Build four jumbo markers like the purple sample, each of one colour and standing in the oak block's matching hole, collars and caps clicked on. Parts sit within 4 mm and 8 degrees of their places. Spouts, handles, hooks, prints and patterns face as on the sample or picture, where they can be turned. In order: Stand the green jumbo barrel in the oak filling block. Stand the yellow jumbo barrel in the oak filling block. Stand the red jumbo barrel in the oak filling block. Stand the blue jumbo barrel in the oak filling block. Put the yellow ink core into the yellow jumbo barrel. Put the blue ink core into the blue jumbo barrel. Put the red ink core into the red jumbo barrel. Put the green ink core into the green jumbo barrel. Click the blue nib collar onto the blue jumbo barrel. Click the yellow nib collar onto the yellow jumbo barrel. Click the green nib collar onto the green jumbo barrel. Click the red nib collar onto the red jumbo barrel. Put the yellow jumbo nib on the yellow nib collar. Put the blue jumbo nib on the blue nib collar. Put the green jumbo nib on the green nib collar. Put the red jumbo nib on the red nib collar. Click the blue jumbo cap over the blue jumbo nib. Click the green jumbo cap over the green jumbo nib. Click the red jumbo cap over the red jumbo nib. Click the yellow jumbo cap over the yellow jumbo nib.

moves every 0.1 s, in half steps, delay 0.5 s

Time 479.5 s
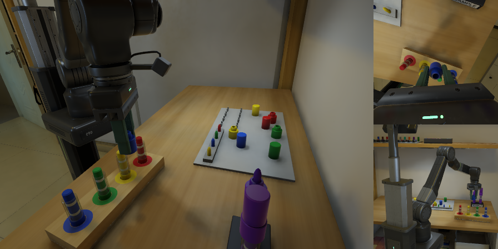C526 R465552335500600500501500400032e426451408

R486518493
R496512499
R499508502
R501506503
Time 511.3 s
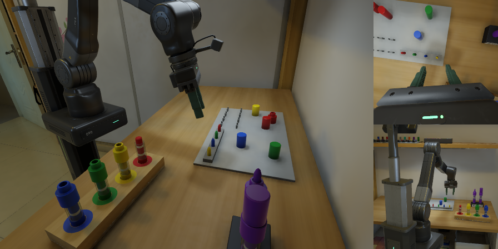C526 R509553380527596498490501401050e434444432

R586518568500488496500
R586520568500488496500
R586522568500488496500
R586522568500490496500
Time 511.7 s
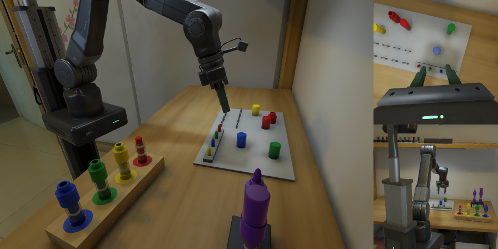C526 R528556395529596501499501400050e444449437

R584524567501490496500
R582526566501492496500
R579530563501492496500
R573532557500494496500
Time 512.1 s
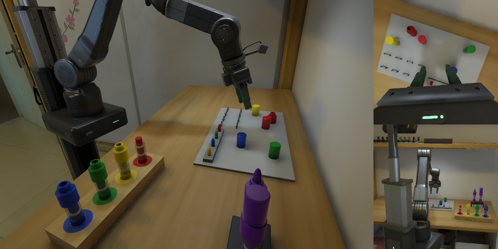C526 R547561409531595503509500400050e455457442

R551530540499496497500
R529526526501496498500
R512518509
R504512501
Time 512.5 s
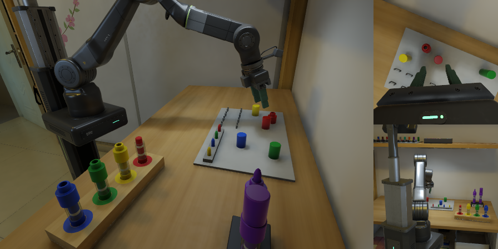C526 R566567424533594505515500401050e467468448

R498508499
R496506500
hold
R498500499
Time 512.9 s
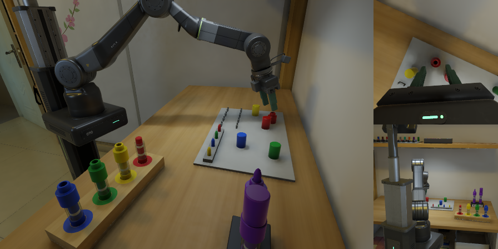C526 R576573432533594506519500402050e475479452

hold
hold
hold
hold
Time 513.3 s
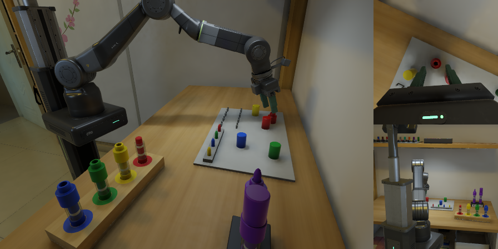C526 R576575432534594506519500402050e476480452

hold
R496496499
hold
R496498499
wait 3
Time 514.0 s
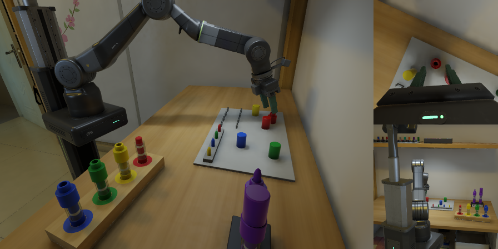C526 R576576432534594506519500402050e476480452

R502512501
R506526500
R512540502
R514544503
R512538502
R508524501
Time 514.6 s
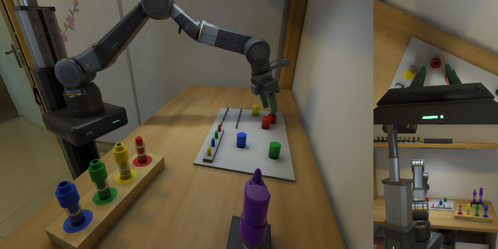C526 R576576432534594506519500402050e476480452

R502508501
hold
hold
R498498499500500500470
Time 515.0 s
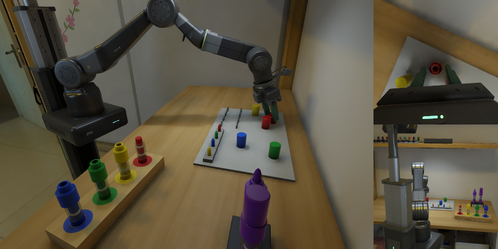C526 R579585432533594506519500402050e479486452

hold
hold
hold
hold
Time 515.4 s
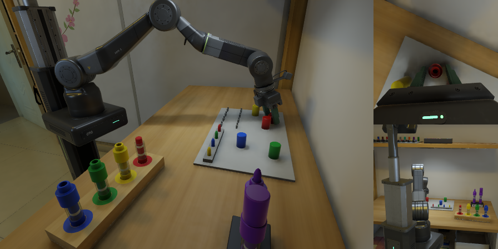C526 R580587432534594506519500402050e481489452

hold
hold
hold
R498478499
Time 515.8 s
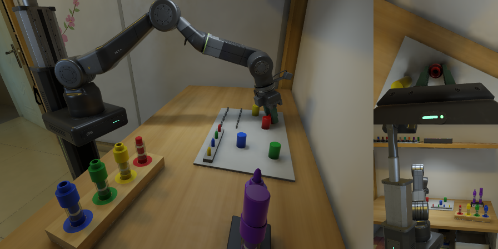C526 R580587432533594506519500402032e481490452

R496454499
R485428494
R471416485
R450416473
R431430462500500500500
R417442452
R412452450
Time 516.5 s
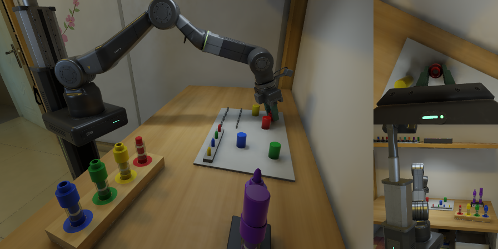C526 R580583432534594506519500402032e480487452

R406462448
R406468448
R406472448
R405474446
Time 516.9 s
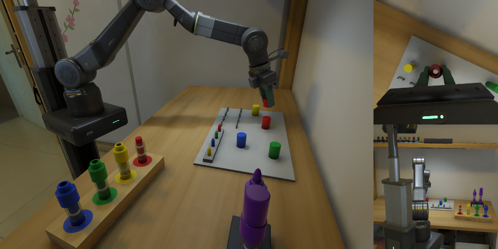C526 R570566427534594506519500402032e470472450

R403478445
R403482445
R402484447
R404486448
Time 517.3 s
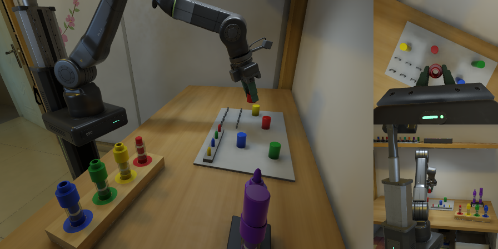C526 R551558416534594506519500402032e456457445

R405488446
R403490445
R403492445
R402494447
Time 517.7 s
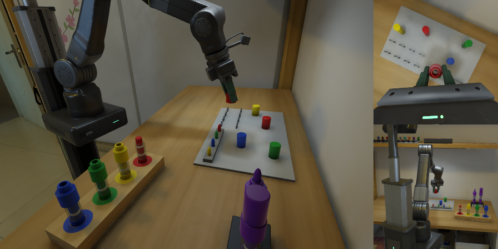C526 R531553404534594506519500402032e443448440

R402498447
R402500447
R405502446
R405506446
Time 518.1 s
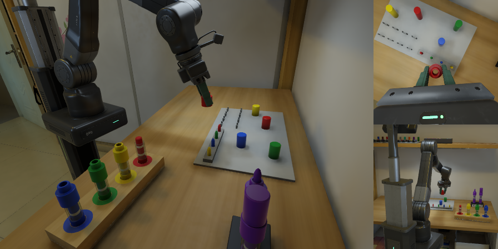C526 R510551392534594506519500402032e431442437

R408510449
R415514454
R437520468
R462524482
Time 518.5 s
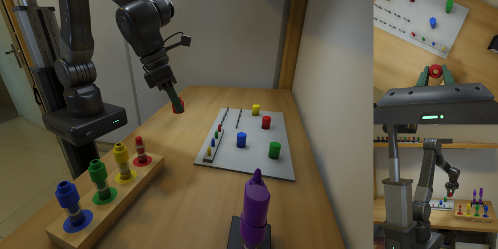C526 R489551381534594506519500402032e421438433

R484520492
R494514498
R499508502
R501506503
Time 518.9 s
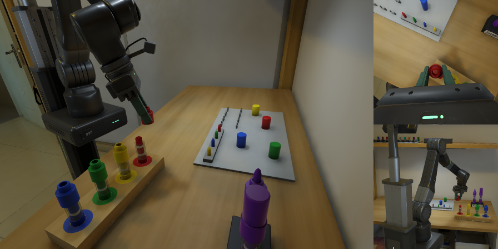C526 R470553369534594506519500402032e414437427

hold
R499502502
hold
hold
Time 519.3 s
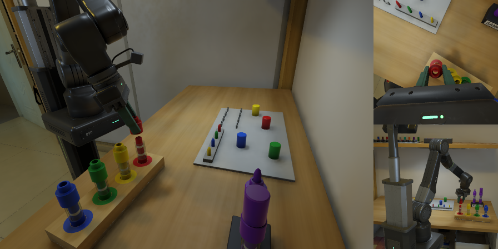C526 R465557366534594506519500402032e414439424

hold
hold
hold
R500498504
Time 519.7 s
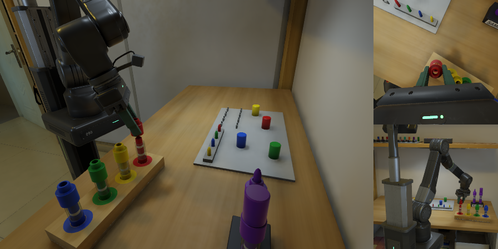C526 R465558366534594506519500402032e415439423

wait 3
R499508502
R500518500
R500526500
R500526500
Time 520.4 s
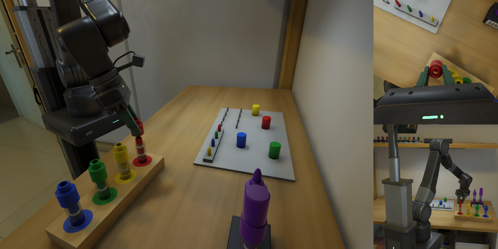C526 R465558367534594506519500402032e415439423

R499520502
R499510502
R499506502
R499504502
R499502502
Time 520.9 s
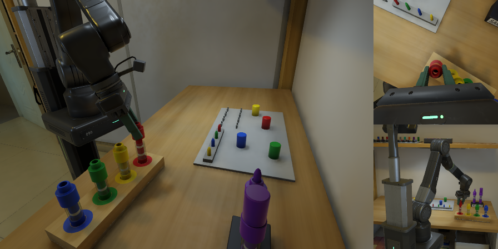C526 R465562366534594506519500402032e416440422

hold
hold
R499504502
R499510502
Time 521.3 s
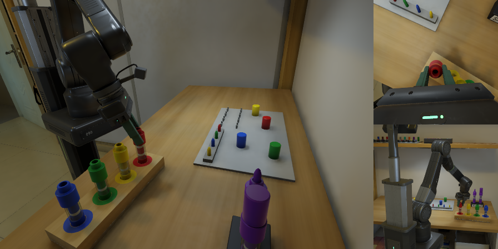C526 R466565366534594506519500402032e418441420

R499514502
R499516502
R501522503
R501526503
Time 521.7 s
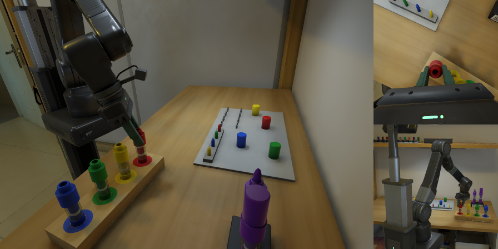C526 R466566366534594506519500402032e418442420

R503528503
hold
hold
R499514502
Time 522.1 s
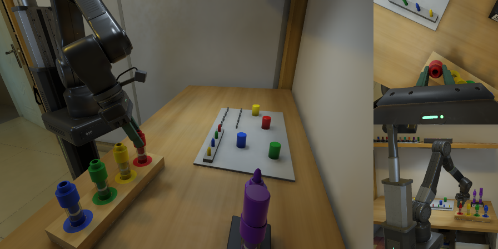C526 R466567366534594506519500402032e418442419

R497502501501500503513
R499498502
hold
hold
hold
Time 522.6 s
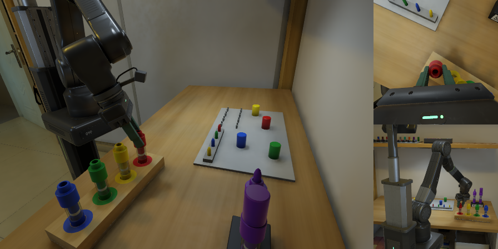C526 R466567366535594506519499402032e419442418

hold
hold
hold
R497480501
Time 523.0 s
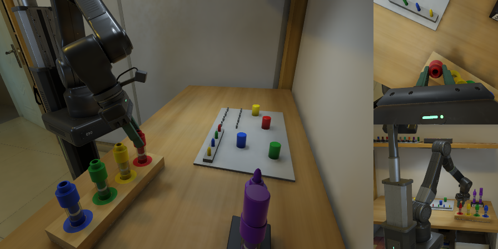C526 R466567367534594507519500402035e418442419

R499460502500500500482
R501444503
R508442503499500502500
R529456508498500506500
R555474514497500508500
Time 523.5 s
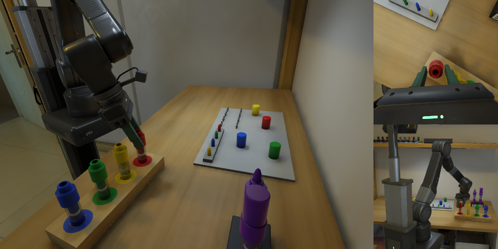C526 R465567367533594507519500402045e418442419

R579496518497500514500
R591512519498500518500
R595524520497500520500
R592532521495500519500
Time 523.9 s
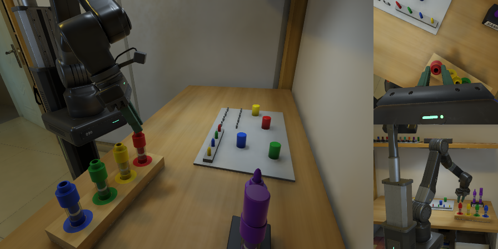C526 R467555367532594506519500402027e415439424

R590538521495500519500
R587542519495500519500
R577548518496500518500
R565552515497500514500
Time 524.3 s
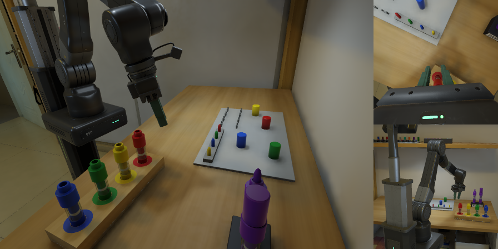C526 R484555370521598504519500402027e423441426

R543546510499500508500
R522536504499500504500
R506524502
R501516503
